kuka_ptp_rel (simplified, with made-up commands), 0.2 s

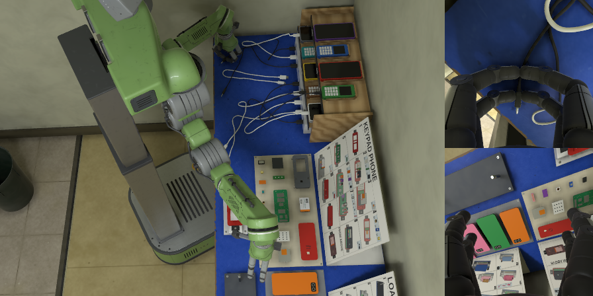R joints 88 -19 80 54 65 -153 -68, 98 -600 1007, 0 0 -100, 70 71 0, 126, tips 18 -74 147, 18 74 147, -18 74 147, -18 -74 147. L joints 9 -22 42 74 144 111 -108, 425 254 803, 5 2 -100, 46 -89 1, 0, tips 19 7 130, 18 -6 129, -18 -11 130, -18 11 130. Torso joints 785. Base. Camera -124 -968 2527, 17 44 -88, 88 -47 -6

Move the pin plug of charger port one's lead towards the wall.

L: PTP_REL {A1 0.27, A2 0.19, A3 -0.21, A4 -0.23, A5 0.21, A6 -0.38, A7 -0.07}
L: GRIP(6.8)
L: SET_thumb({thumb_x 0.0, thumb_y 6.9, thumb_z 0.3})
L: SET_index({index_x 0.0, index_y -7.4, index_z 1.0})
L: SET_middle({middle_x 0.0, middle_y -5.2, middle_z 1.0})
L: SET_ring({ring_x 0.0, ring_y 5.2, ring_z 1.0})
